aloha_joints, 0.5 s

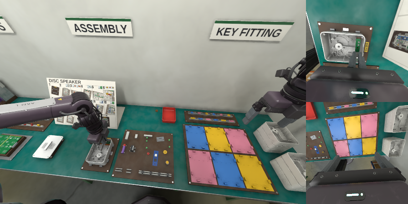R joints -11 132 16 114 -72 38 130, 412 -356 305, 0 0 -100, 0 -100 0, 110. L joints 96 67 -116 114 -70 -6 46, 395 301 53, 0 0 -100, 100 1 0, 6. Torso joints 738. Base. Camera 135 9 645, 70 8 -71, 11 -99 0
[1.672, 1.164, -2.029, 1.996, -1.219, -0.111, 0.809, 0.06, -0.187, 2.306, 0.286, 1.985, -1.260, 0.661, 2.274, 1.00, 0.738, 0.000, 0.000, 0.000]

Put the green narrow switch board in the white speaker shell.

[1.632, 1.148, -2.040, 1.970, -1.175, -0.136, 0.795, 0.06, -0.188, 2.306, 0.286, 1.985, -1.260, 0.661, 2.274, 1.00, 0.738, 0.000, 0.000, 0.000]
